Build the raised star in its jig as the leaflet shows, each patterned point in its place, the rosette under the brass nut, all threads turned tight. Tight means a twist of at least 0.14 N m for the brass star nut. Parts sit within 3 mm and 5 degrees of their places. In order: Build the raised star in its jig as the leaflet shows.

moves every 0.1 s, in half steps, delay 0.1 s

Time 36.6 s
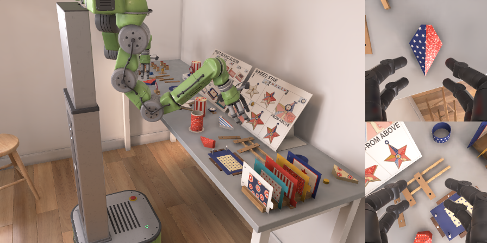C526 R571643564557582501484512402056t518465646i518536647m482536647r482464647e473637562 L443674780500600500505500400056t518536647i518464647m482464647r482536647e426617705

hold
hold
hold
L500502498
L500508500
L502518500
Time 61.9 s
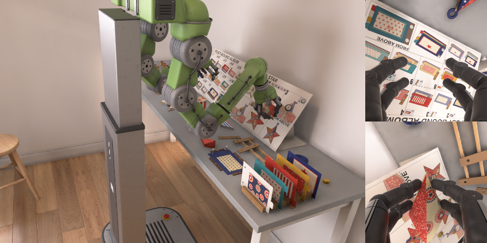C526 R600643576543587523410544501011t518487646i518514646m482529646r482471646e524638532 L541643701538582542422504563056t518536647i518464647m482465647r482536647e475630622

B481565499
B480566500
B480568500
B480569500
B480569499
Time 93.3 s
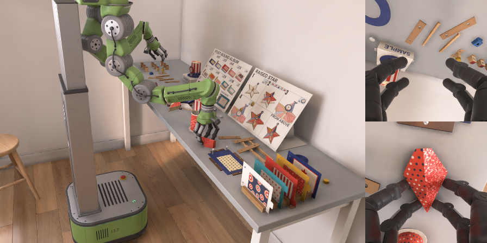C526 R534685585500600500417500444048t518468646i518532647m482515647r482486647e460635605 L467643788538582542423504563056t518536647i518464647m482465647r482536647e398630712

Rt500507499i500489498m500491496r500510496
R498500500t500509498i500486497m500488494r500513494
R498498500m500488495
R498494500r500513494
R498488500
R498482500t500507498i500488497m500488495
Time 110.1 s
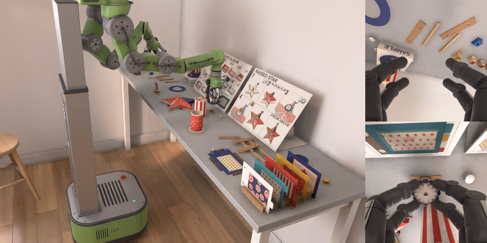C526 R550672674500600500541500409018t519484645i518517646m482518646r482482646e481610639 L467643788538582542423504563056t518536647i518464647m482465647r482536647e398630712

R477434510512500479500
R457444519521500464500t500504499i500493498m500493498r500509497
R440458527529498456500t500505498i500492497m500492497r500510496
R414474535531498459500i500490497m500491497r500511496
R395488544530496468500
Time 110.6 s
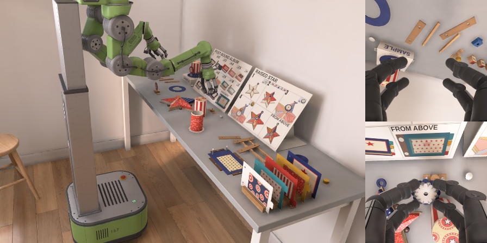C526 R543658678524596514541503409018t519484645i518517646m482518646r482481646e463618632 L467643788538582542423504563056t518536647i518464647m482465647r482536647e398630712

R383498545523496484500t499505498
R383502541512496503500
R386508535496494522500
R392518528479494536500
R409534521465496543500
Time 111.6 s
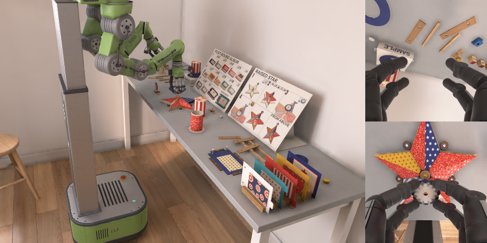C526 R498666692502600501544500410018t519484645i518517645m482518646r482481646e448617633 L467643788538582542423504563056t518536647i518464647m482465647r482536647e398630712

hold
hold
R506502502e506510506 Le505512508
R512508505
R519512509
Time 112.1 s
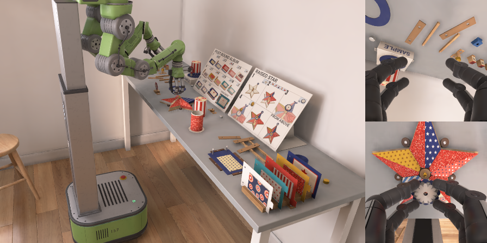C526 R498667692500600500544500410018t519484645i518517646m482518646r482481646e449618634 L466643788538582542423504563056t518536647i518464647m482465647r482536647e399631712

R523512510
R517514507
R508512503502498500500
R502508500
R500506498
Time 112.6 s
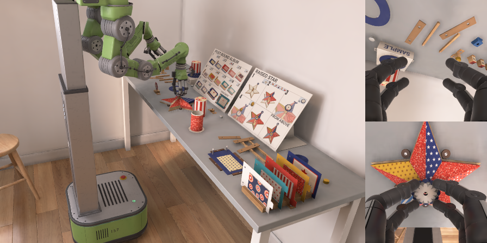C526 R502671695500600500544500410018t519484645i518517646m482518646r482481646e452619637 L467643788538582542423504563056t518536647i518464647m482465647r482536647e399632713

R498506498
R498508498
R498508498
R500506498
R500506498
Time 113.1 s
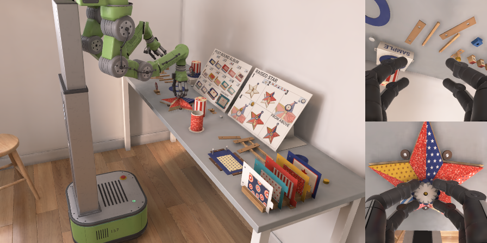C526 R502673695500600500545500411018t519484645i518517646m482518646r482481646e452620637 L467643788538582542423504563056t518536647i518464647m482465647r482536647e399632713

R498506498
hold
R500500498
R500500498
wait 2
Rt500504498i500493497m500493497r500510496
Rt500496500i500501500m500501500r500501499
Rt499488501i500511501m500511501r500491500
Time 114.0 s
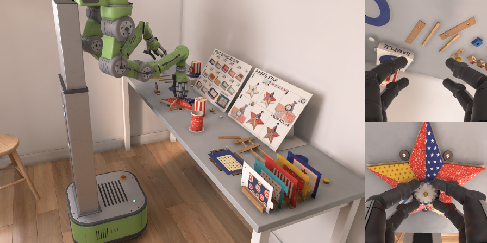C526 R502674695500600501545501411018t519484645i518517645m482518646r482481646e452621637 L467643788538582542423504563056t518536647i518464647m482465647r482536647e399632713

Rt499485502i500515502m500514502r500487501
Rt500488501i500516501m500516501r500487501
Ri500508500m500507500r500493500
Ri500502500
hold
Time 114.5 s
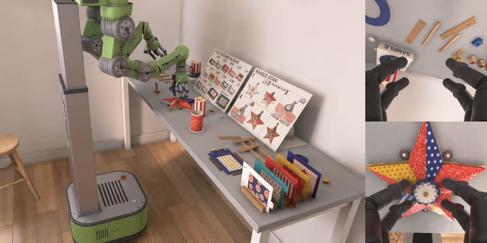C526 R502674695500600500545500411048t519468647i518532647m482532647r482468647e452621637 L467643788538582542423504563056t518536647i518464647m482465647r482536647e399632713

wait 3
R498496498
R498494498
R500492498
R500490498
R498486498
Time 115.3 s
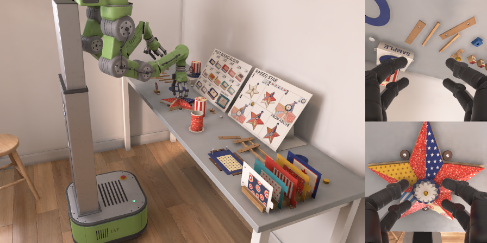C526 R502673695500600501545501411048t519468646i518532647m482532646r482468646e452620637 L467643788538582542423504563056t518536647i518464647m482465647r482536647e399632713

R500468496502502498500
R506442494507502491500
R519418484520504478500
R536400471537508461500
R559394453541514457500
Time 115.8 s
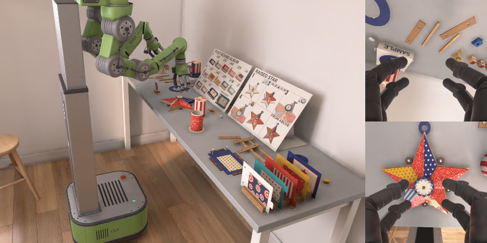C526 R507656692516597516542507410048t519468646i518532647m482532646r482468646e446620629 L467643788538582542423504563056t518536647i518464647m482465647r482536647e399632713

R577396438535518461500
R593416427522520474500
R598444420507522485500
R596470416499524490500
R589488411495524490500
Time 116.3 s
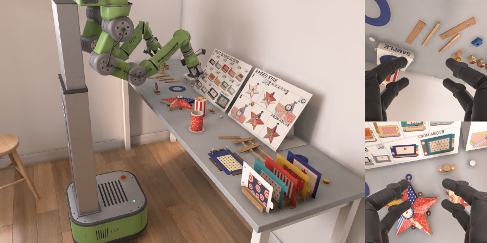C526 R529637676539588527530516406048t519468646i518532647m482532646r482468646e446621623 L467643788538582542423504563056t518536647i518464647m482465647r482536647e399632713

R573496412497522488500
R556500421503518482500
R536500441505512482500
R519500466505508488500
R509500485
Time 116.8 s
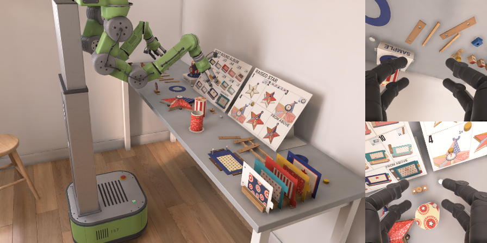C526 R545636657553582521517515402048t519468646i518532647m482532646r482468646e449623620 L467643788538582542423504563056t518536647i518464647m482465647r482536647e399632713

hold
hold
R498500500
hold
B500498500
B502493500
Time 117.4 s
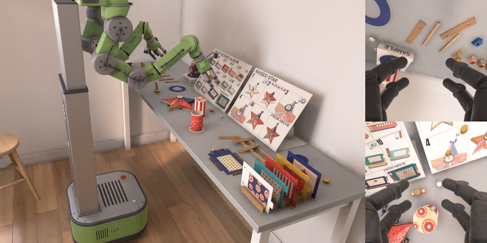C526 R546637656554581521516515402048t519468646i518532647m482532646r482468646e449624620 L467643788538582542423504563056t518536647i518464647m482465647r482536647e399632713

B504486500
B506477500
B508469500
B511462501
B513457501
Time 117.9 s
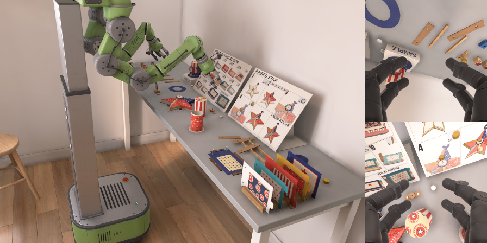C526 R551636650554581521516515402048t519468646i518532647m482532646r482468646e455624612 L472643781538582541423504563056t518536647i518464647m482465647r482536647e405632705

B514451500
B515445500
B516440501
B517437501
B518434500
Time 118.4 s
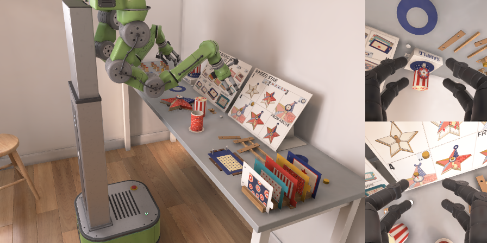C526 R569637628554581521516515402048t519468646i518532647m482532646r482468646e473624591 L490643760538582542422504563056t518536647i518464647m482465647r482536647e423632684

B518432500
B519431501
B519431501
B519432500
B518434500
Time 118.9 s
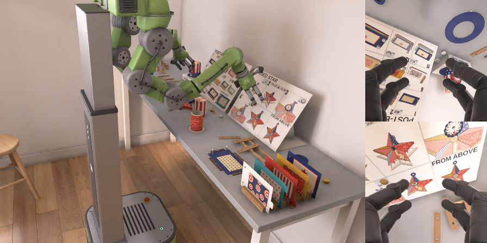C526 R593637599554581522516515402048t519468646i518532647m482532646r482468646e496624562 L514643730538582542422504563056t518536647i518464647m482465647r482536647e446632655

B518436501
B517439501
B515444500
B514449500
B512455500
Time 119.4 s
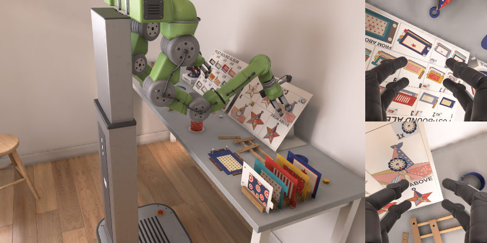C526 R616637573554581522517515403048t519468646i518532647m482532646r482468646e518624536 L536643704538582542422504563056t518536647i518464647m482465647r482536647e468632628

B510461501
B509468501
B507475500
B505483500
B502491500
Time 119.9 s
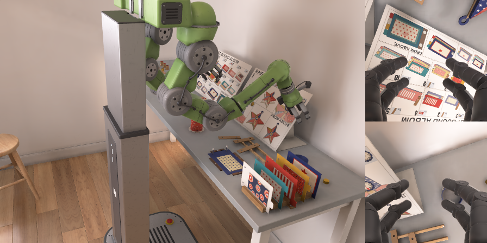C526 R629637556554581522517515403048t519468646i518532647m482532646r482468646e532624519 L549643687538582542422504563056t518536647i518464647m482465647r482536647e482632612

hold
hold
hold
hold
hold
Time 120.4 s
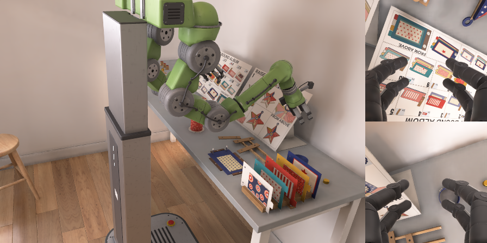C526 R629636556554581522517515403048t519468646i518532647m482532646r482468646e533624518 L549643687538582542422504563056t518536647i518464647m482465647r482536647e483632611

hold
hold
hold
hold
R500498494500500502500t500505500i500495500m500495500r500504500
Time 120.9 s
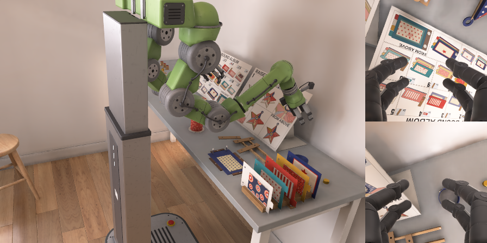C526 R630637556554581522517515403048t519468646i518532647m482532646r482468646e533624518 L550643687538582542422504563056t518536647i518464647m482465647r482536647e483632611

R507502485498502506500
R520514465493506515500t500505500i500495500r500504500
R530530442490510523500t500505500i500495500m500495500r500504500
R540558417486514529500r500504500
R547584394486518531500t500501500i500498500m500499500r500501500
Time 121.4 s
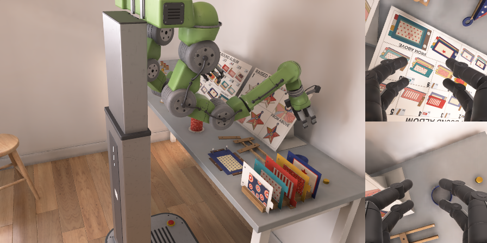C526 R633640549546587516511512401037t519474646i518526647m482527646r482472646e539621519 L550643687538582542422504563056t518536647i518464647m482465647r482536647e483632611

R544600381490518525500t500504499i500493498m500494499r500507499
R538606379493518519500t499500500i500499500m500499500r500501500
R529600394494516530500t500502499i500497499m500497499r500503499
R520582416495512544500t500499501i500503501m500501501r500499501
R512552447495508542500
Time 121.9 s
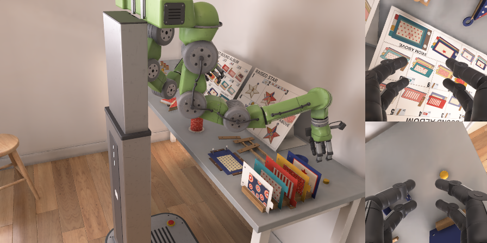C526 R644666520523597503494505400029t518477646i518522646m482523646r482477646e554620514 L550643686538582542422504563056t518536647i518464647m482465647r482536647e483632611

R506526474496504528500
R501508492497500512500
R496498498
R494496500500500500500
hold
